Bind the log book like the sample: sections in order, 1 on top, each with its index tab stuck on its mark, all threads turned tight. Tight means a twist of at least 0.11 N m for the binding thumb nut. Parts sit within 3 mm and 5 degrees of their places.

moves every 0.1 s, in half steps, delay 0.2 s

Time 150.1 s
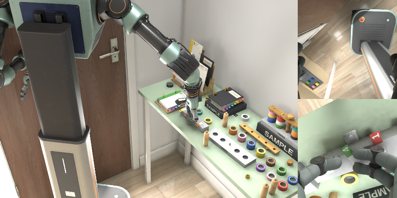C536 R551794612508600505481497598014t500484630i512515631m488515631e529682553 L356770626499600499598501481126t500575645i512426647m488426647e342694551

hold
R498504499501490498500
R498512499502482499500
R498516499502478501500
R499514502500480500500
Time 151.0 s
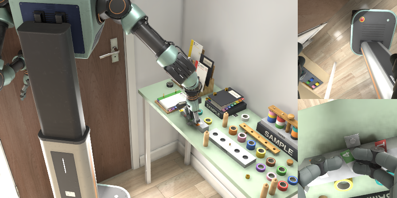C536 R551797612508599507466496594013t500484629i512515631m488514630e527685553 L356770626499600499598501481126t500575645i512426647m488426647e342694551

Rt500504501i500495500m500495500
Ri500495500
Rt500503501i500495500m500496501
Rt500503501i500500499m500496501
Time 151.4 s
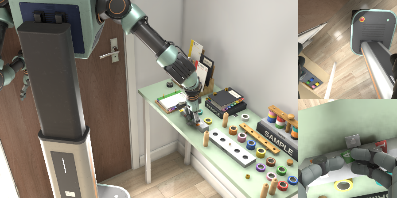C536 R551797612508599507465496594007t500487629i512512631m488511630e527685553 L356770626499600499598501481126t500575645i512426647m488426647e342694551

Ri500501500m500495501
Rt500504500
Rm500497500
Rt500504500
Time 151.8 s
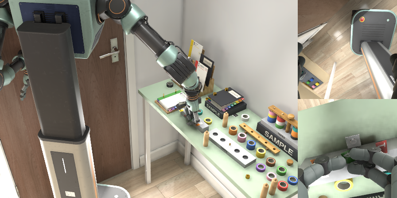C536 R551797612508599507465496594002t500489629i512512631m488506630e527685553 L356770626499600499598501481126t500575645i512426647m488426647e342694551

R499502504
Rt500504501
Rt500500499i500498499m500499500
R499500502t500501498i500497498m500498499
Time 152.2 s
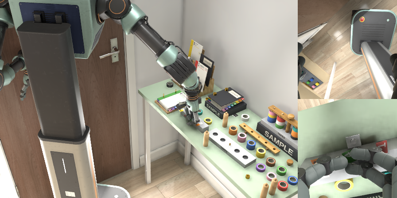C536 R551797612508599507465496594000t500492629i512512631m488504630e527685553 L356770626499600499598501481126t500575645i512426647m488426647e342694551

R499492502
R499482504500498500500t500502499i500496499
R493476517500486500500i500497499
R489476532500470500500
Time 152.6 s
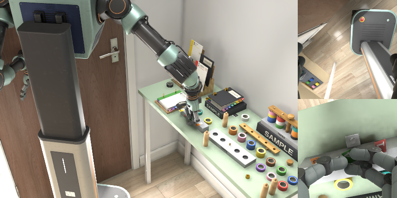C536 R551796612508599507465496594000t500492629i512511630m488503629e527684553 L356770626499600499598501481126t500575645i512426647m488426647e342694551

R484484545500456500500
R481490555500446500500t500503498i500497499m500498500
R479494561500444500500
R481494563500442500500
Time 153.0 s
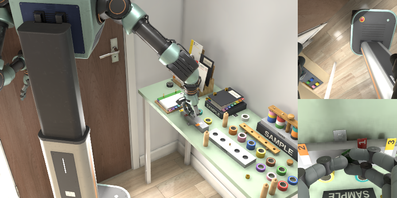C536 R549792619506599509444496582000t500492629i512511630m488502629e529683554 L356770626499600499598501481126t500575645i512426647m488426647e342694551

R481494561500442500500
R482492559501442498500
R482492559501442498500 L498500499
R480494559498442499500t500504498i500496498m500499499
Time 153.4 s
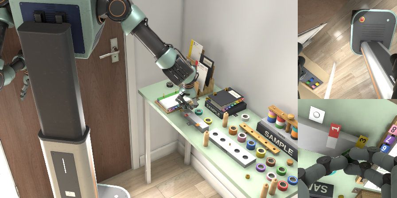C536 R545791633501599511414495551000t500492629i512511631m488502629e526691560 L356770626499600499598501481126t500575645i512426647m488426647e342694551

R480496559498444499500
R484498552500450500500
R489514534500466500500
R494530515500484500500
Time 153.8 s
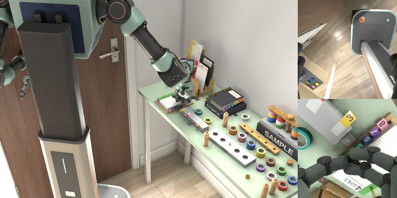C536 R541790645497599510401496513000t500492629i512511631m488502629e521699569 L356770626499600499598501481126t500575645i512426647m488426647e342694551

R497524503
R498508499
hold
hold
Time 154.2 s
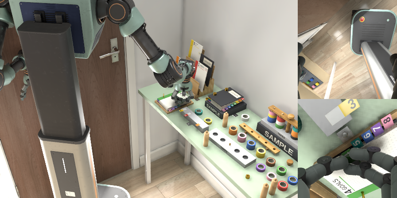C536 R540795648496599509400496501000t500492629i512511631m488502629e517704575 L356770626499600499598501481126t500575645i512426647m488426647e342694551

R500506500499498498500
R502514501497498497500
R502516501
R500514500498500499500
hold
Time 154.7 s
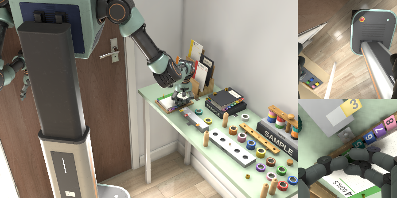C536 R540797648497600508400497500000t500492629i512511631m488502629e516705576 L356770626499600499598501481126t500575645i512426647m488426647e342694551

hold
hold
Rt500498499i500500499m500505501
Rt500489501i500508500m500512501
